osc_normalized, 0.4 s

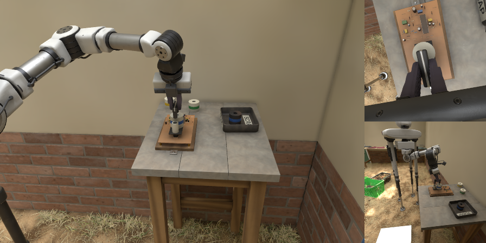R 761 96 135, 13 31 -94, 93 -36 1, 15. Camera 590 -670 496, 21 85 -47, 97 -26 -3

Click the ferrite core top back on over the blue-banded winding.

[-0.007, 0.005, -0.005, 0.000, 0.000, 0.000, 0.99]
